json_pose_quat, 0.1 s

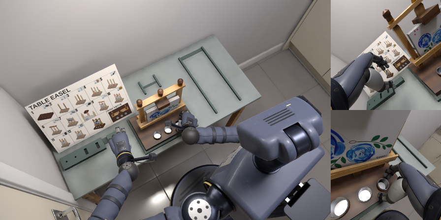R 413 -55 65, 26 14 -95, 46 -89 0, 50, tips 15 14 124, 23 79 125, 7 80 125, -10 40 66, -21 39 59. L 485 213 207, 35 -14 -93, -86 35 -37, 38, tips 15 -20 124, 23 -73 126, 6 -73 125, -10 -41 66, -22 -40 59. Base. Camera 105 339 1405, 28 -27 -92, -67 -74 1
{"right": {"position": [0.413, -0.055, 0.065], "rotation": [0.038, -0.960, -0.236, -0.146], "gripper": 0.050, "thumb": [0.015, 0.014, 0.124], "index": [0.023, 0.079, 0.125], "middle": [0.007, 0.080, 0.125], "ring": [-0.010, 0.040, 0.066], "little": [-0.021, 0.039, 0.059]}, "left": {"position": [0.485, 0.213, 0.207], "rotation": [0.108, -0.548, 0.815, -0.156], "gripper": 0.038, "thumb": [0.015, -0.020, 0.124], "index": [0.023, -0.073, 0.126], "middle": [0.006, -0.073, 0.125], "ring": [-0.010, -0.041, 0.066], "little": [-0.022, -0.040, 0.059]}, "base": [0.000, 0.000, 0.000]}

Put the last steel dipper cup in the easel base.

{"right": {"position": [0.397, -0.056, 0.085], "rotation": [0.035, -0.957, -0.245, -0.148], "ring": [-0.010, 0.040, 0.065], "little": [-0.021, 0.039, 0.060]}, "left": {"position": [0.485, 0.213, 0.208], "gripper": 0.039, "ring": [-0.010, -0.041, 0.065]}}
